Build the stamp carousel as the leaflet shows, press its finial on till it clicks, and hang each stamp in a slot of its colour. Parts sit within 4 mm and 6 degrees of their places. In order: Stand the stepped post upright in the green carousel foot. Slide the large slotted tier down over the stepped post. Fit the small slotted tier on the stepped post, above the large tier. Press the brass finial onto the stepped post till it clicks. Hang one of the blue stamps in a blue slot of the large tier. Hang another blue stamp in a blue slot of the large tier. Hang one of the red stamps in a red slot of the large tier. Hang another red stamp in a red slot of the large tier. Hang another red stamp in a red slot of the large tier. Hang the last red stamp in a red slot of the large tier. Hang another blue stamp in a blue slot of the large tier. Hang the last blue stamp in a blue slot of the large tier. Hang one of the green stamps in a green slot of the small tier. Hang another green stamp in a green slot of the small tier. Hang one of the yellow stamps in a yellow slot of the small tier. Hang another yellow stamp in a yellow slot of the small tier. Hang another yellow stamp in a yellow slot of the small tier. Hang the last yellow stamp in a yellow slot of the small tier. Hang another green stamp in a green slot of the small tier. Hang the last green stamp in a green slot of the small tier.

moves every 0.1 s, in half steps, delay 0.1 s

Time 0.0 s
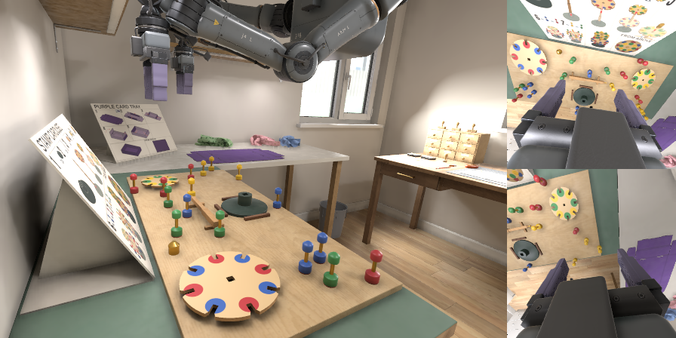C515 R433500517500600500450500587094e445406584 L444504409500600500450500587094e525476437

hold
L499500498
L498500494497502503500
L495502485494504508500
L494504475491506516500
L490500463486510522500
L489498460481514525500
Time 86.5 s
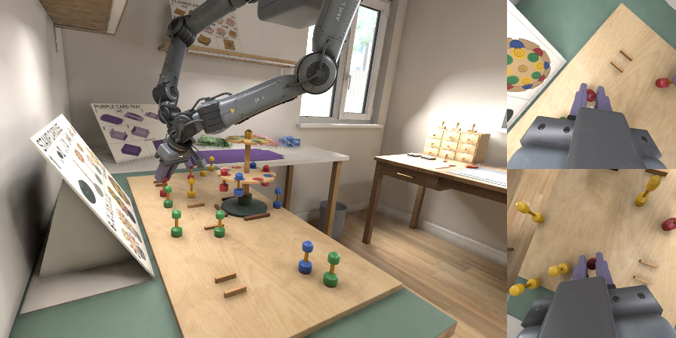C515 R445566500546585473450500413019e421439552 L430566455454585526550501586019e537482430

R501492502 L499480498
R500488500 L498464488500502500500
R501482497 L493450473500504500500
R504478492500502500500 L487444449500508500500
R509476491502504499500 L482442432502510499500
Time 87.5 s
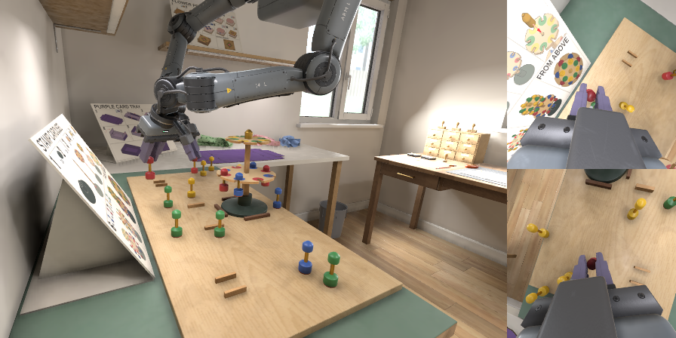C515 R451557493544585470443500418019e421436557 L431544431458585532561501579019e540483426

R540490461500514500500e503508495 L589488456500512500500
R539490460500514500500e505512496 L594488458502512499500
R539490460499516498500e507514496 L594488458502512499500
R540490461499516498500e507514496 L594490458499512498500e536504482
R540490461498514501500 L593490456499512498500e557504437
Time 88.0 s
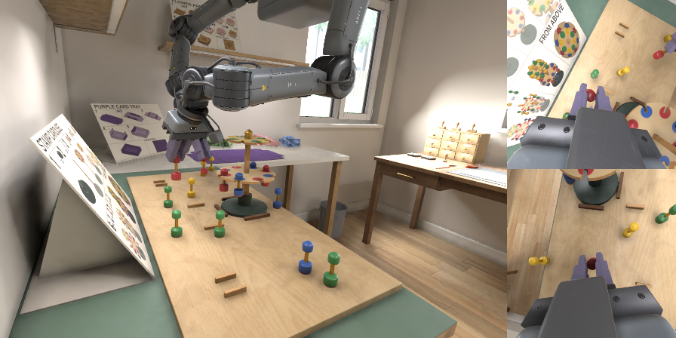C515 R462554483540584464432501427019e422439555 L456540418461585536570501572019e551484426

R539490460498514501500 L595490456502512499500e583498394
R539488460500514500500 L596488458504514499500e597484379
R540490461500514500500 L596488460502514499500e596470390
R538490462500516500500 L593488463502512499500e595458405
R540490461500516500500 L590496474502512499500e590452422
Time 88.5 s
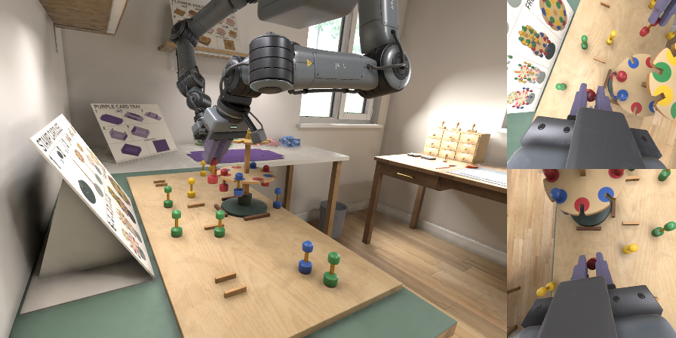C515 R473552472535584459423500437019e424444552 L482537406466586540577501563019e576479399

R540490461500514500500 L584504487502512499500e583450439
R537490465500512500500 L573520518502512499500e573452454
R534490468500512500500 L563536544500512500500e561462480
R527492474500510500500 L554544560501512502500
R521494480500508500500 L548542562500510500500
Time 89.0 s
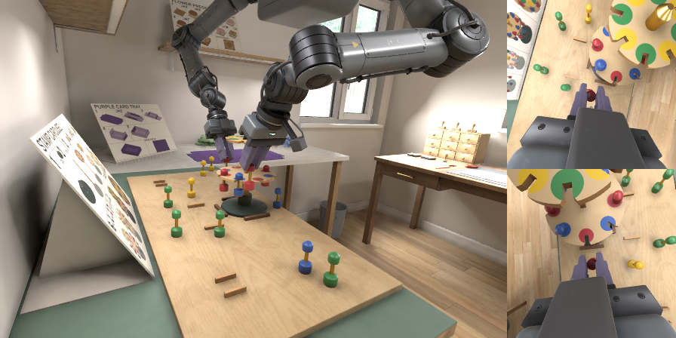C515 R483549462529584455415501447019e427450547 L502542410472585544584500554019e594468391

R515496487500506500500 L535532549500506500500
R508498491 L522520528500504500500
L510510511
R501500497
R500500500
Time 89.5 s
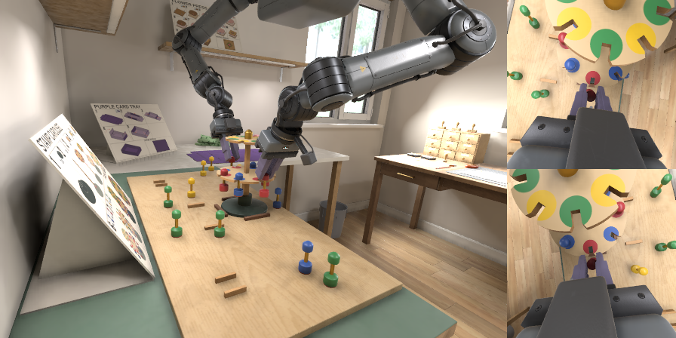C515 R486548459527584454413501450019e428452546 L509548419474585545587500550019e598468395

hold
R500500500500500500508 L498500501500500500508
R503502497 L497500505
R506502492501500502500 L497502509
R509504484501502504500 L492502515
R512506479503502503500 L489504518
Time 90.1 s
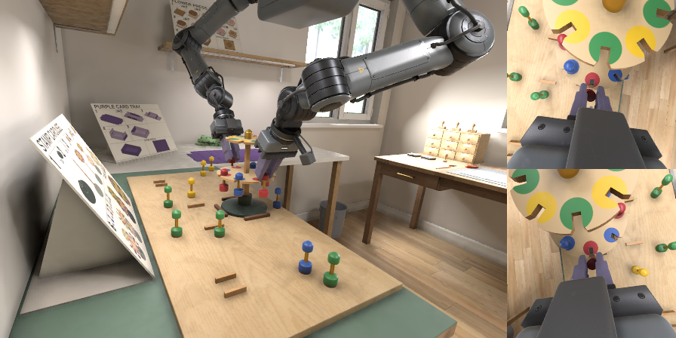C515 R487549458526585454413500450019e429453544 L508548420474585545587500550019e597468396

R512506479503500503500 L489504518
R511504482 L489504518
R510504486 L491504516
R507504489 L494504513
R505504490 L496504508
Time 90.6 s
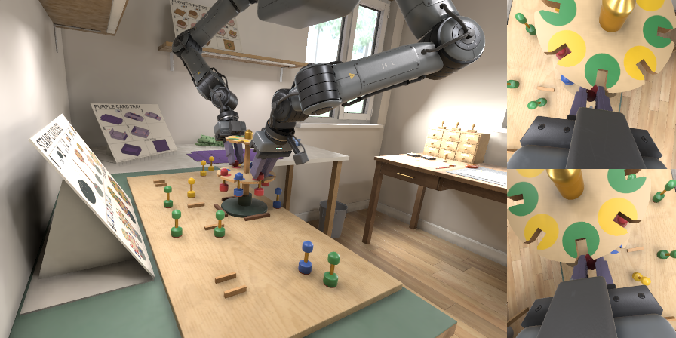C515 R490550453525586455413499450019e430456539 L506550425474585545587500550020e595470398

L497502505
R501500497
hold
hold
hold
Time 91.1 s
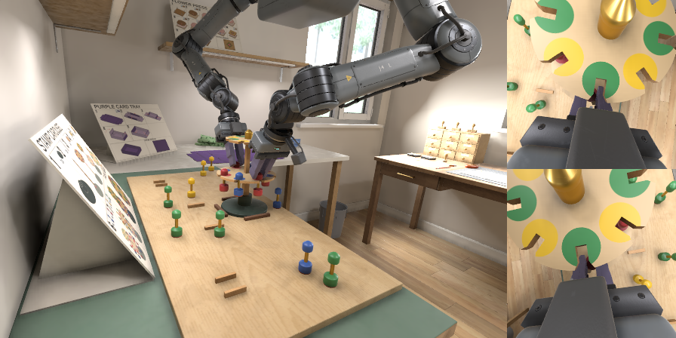C515 R490551452525586455413499450019e431457538 L505550426474585545587500550020e595471399

hold
R500500500500500500512 L498500501500500500511
hold
hold
hold
hold
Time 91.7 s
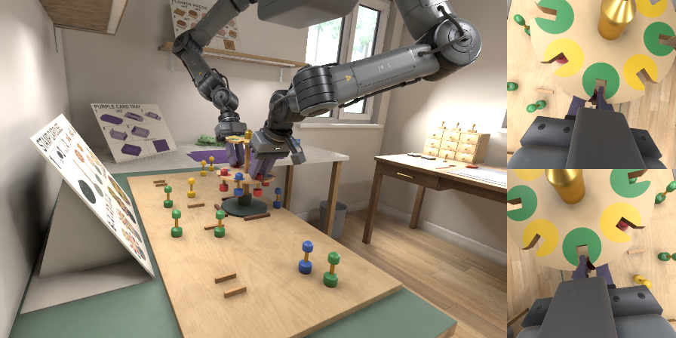C515 R490550452525586455413499450031e431457538 L505550426474585545587500550031e595471399

hold
R500498500 L502500499
R497492505 L501496497
R495482510e489486510 L503492495
R490470520e484476520 L504486492
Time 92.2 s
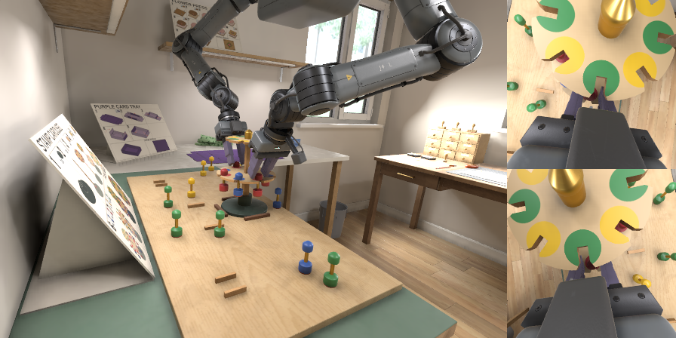C515 R490549453525586455413499450031e429455539 L505549426474585545587500550031e595470398

R492464532 L508480491
R496470550 L509476489
R503478565 L508474487
R511490577 L508476487
R514498573 L506482492
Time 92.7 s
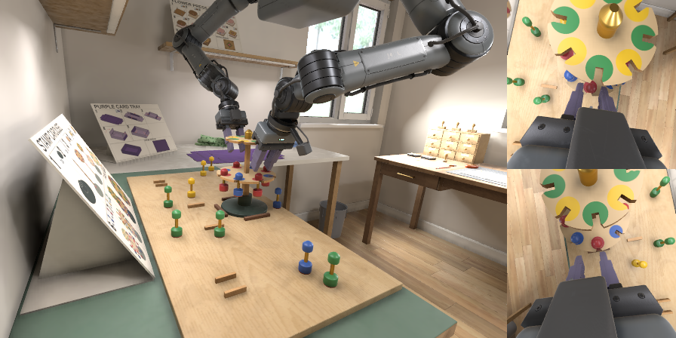C515 R489541468525586455413499450031e428449554 L507543422474585545587500550031e598468395

R509500554 L504490494
R506500530 L501494496
L499496498
R501500502
hold
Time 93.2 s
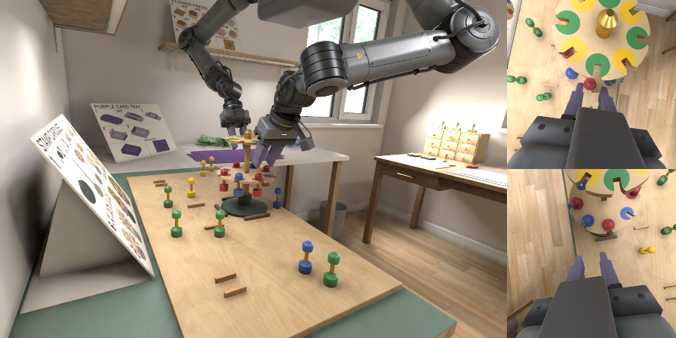C515 R491541476525586455413499450031e430447561 L508541422474585545587500550031e598467394

hold
B499502500
B495509500
B490520500
B484531500
B479540500
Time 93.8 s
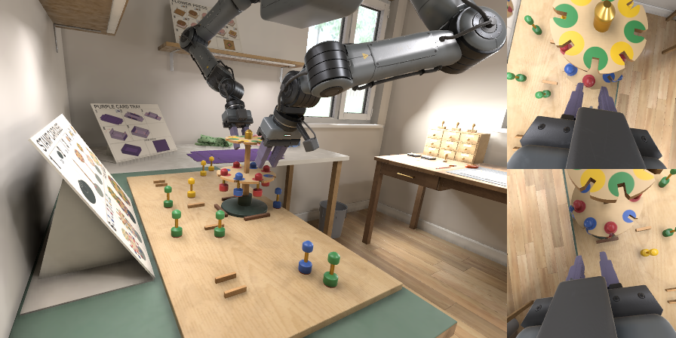C515 R496541472525586455413499450031e437447556 L513541418474585545587500550031e606467389

B475548500
B472553500
B471555500
B472554500
B473551500
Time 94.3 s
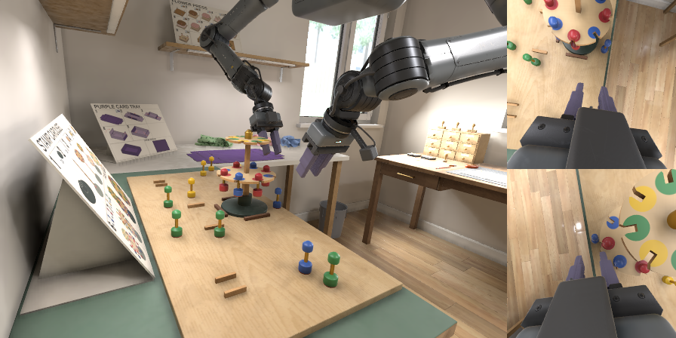C515 R523541455525586455413499450031e465447539 L540541401474585545587500550031e633467372

B476546500
R501500502 B480538500
B485528500
B490518501
hold
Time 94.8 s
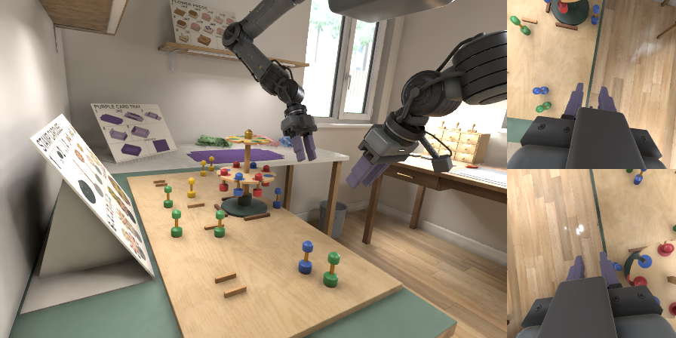C515 R544542442525586455413499450031e483447527 L561541388474585545587500550031e652467360

hold
hold
hold
hold
hold
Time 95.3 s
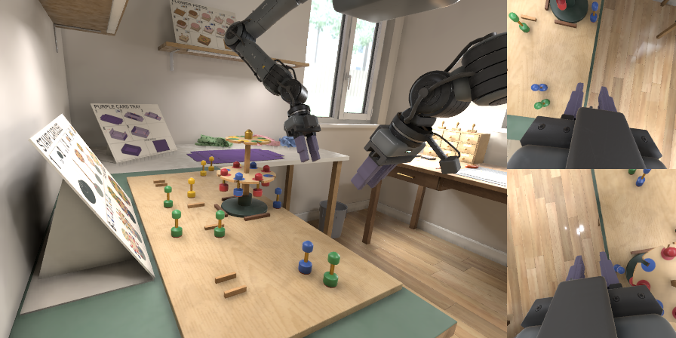C515 R544541442525586455413499450031e483447527 L561541388474585545587500550031e652467361

hold
R497502499500508500503 L499500498500500500503
R495504497500518500500 L497502497
R492506496500534500500 L491504492500498500500
R485508494498548501500 L488506489500496500500
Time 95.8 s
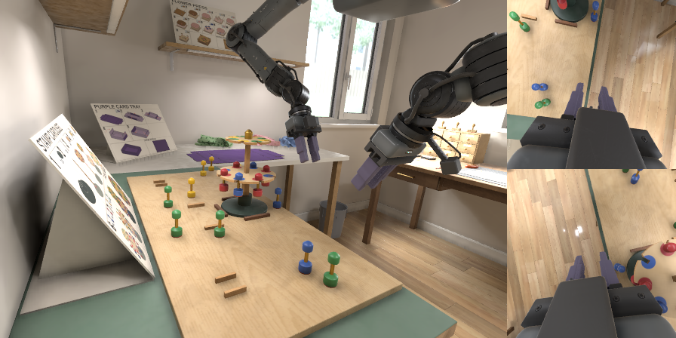C515 R543542442518586452407499463032e486449529 L560541387474585545586500550031e651467360

R484512495498554501500 L485508486500496500500
R484512495500558500500e538534506 L482510483500494500500
R483512493500560500500e540540499 L477510476500494500500
R484512497499560503500e545544496 L474512473500492500500
R482512497499558503500 L472514472500492500500
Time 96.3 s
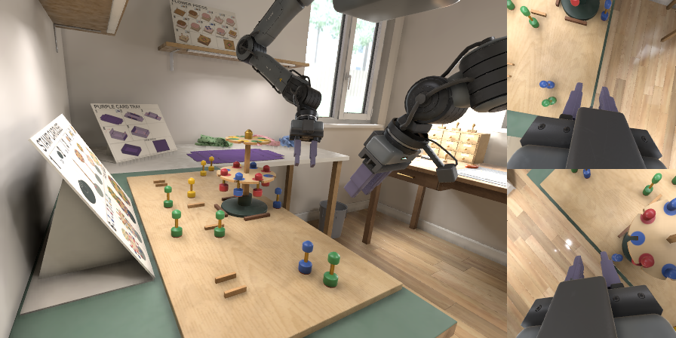C515 R539545440491586449401499517034e497458531 L555544382471585544583500555034e647469359

R483512499499558503500 L472516472500492500500
R482512497498560501500 L469514470500492500500
R484512501500560500500e556552466 L472514472500492500500
R484510501501560502500e558550458 L469514470500492500500
R485510501501560502500e568548456 L469514470500492500500
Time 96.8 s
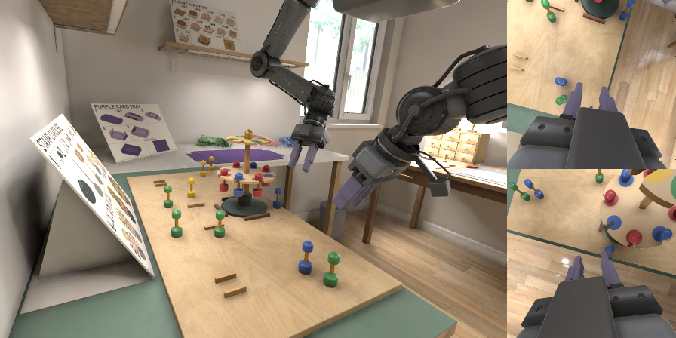C515 R534549440465585462425499567034e511471525 L546548374468585542579500562034e639472358

R485512501499560503500e589546470 L471516470500492500500
R485512501499558503500e609542480 L472516472500492500500
R488510502500558500500e627534483 L472514472498492501500
R487510500500558500500e651524484 L472512473498492501500
R486512503501558502500e664512473 L477512476500492500500
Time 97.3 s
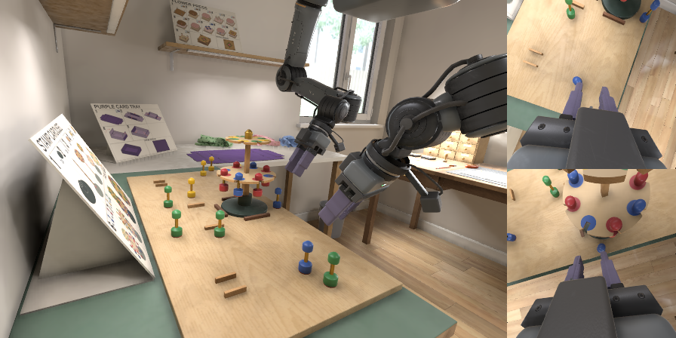C515 R530551440450585485472500596034e542481519 L538552366465585539574500567034e632474356

R488512508501558502500e656502454 L480510479501494502500
R490510508501556502500e631494437 L482508483501496502500
R491510505501554502500e606488427 L487506487500496500500
R492508503501542502500e576486437 L491504491
R496504501501526502500e549488456 L496504495
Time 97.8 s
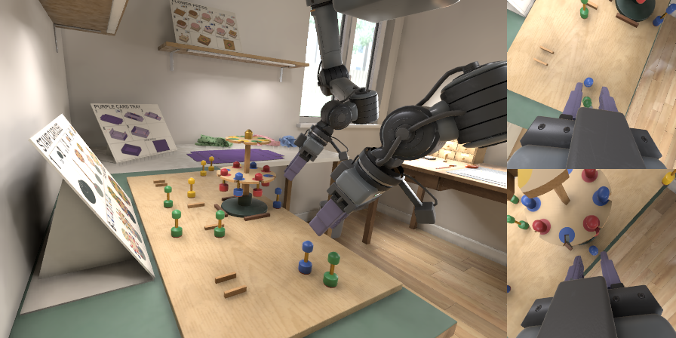C515 R528555442449585511521500598034e574479504 L534554362463585538571500570034e628475356

R498502501500512500500 L496502499
hold
L500500500
hold
hold
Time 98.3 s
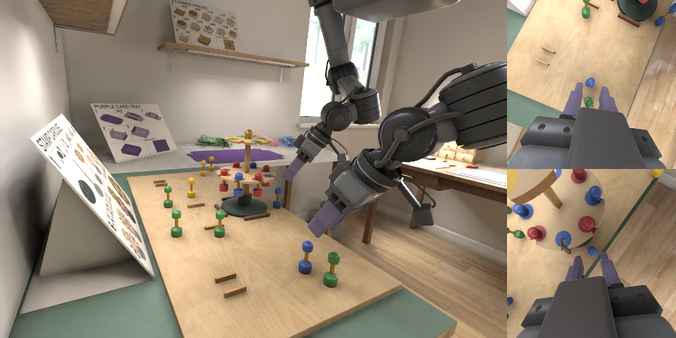C515 R528555442449585514526500597034e577478501 L534555362463585538571500570034e628475356

hold
R498500501
hold
R498500501
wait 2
R494506502e508498497 L497506503500498500500
R488516502e511496494 L492516507
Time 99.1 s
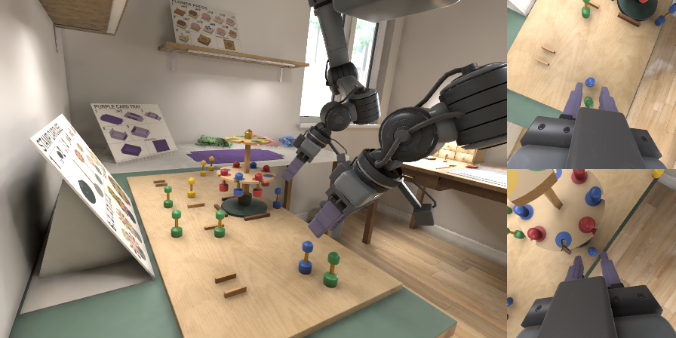C515 R527555442449585514526500597034e577478501 L534555362462585537571500571034e628476356

R483528506e508496493 L486528515
R479536507501500502500e509496491 L482534516
R478536505e509498489 L483536518
R482532504498500501500e500500494 L485534513
R486524503 L489526512
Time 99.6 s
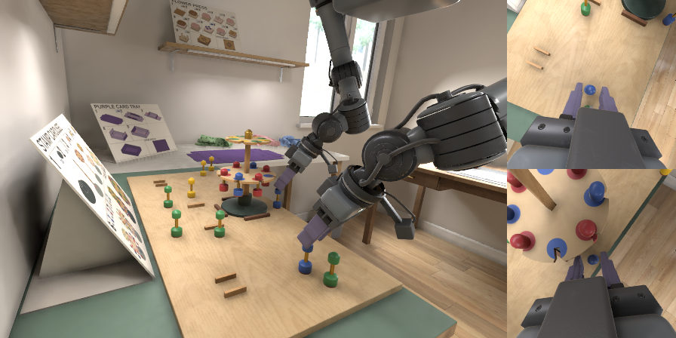C515 R522564444449585514526500597034e579478498 L530564366462585538571500571034e622478359

R489516504 L492516507
L497508503
hold
hold
hold
R500500500500500500466 L500500500500500500466
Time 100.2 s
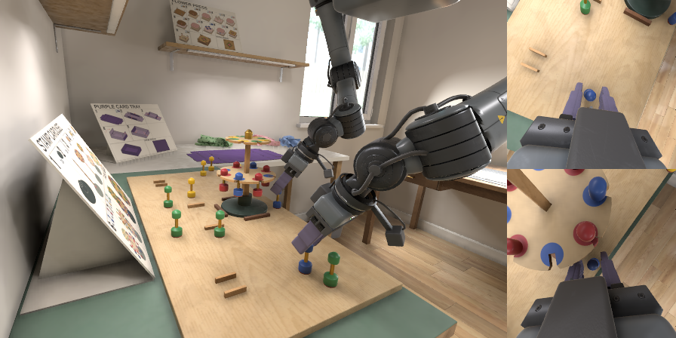C515 R520566444448585514526500597034e578478498 L528566367462585537571500571034e621478360

hold
hold
hold
hold
hold
hold
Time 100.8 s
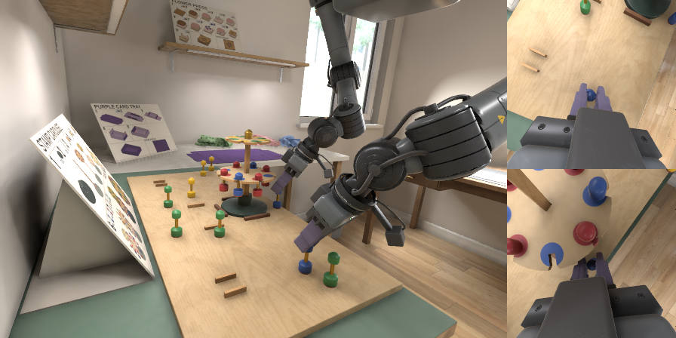C515 R520566444448585514526500597019e578478498 L528566367462585537571500571019e621478360

R506492498 L500496500
R513482500500498500500 L500492500
R518474509500490500500 L502488499
R518474523500478500500 L501482502
R512482549500464500500 L499476509500498500500
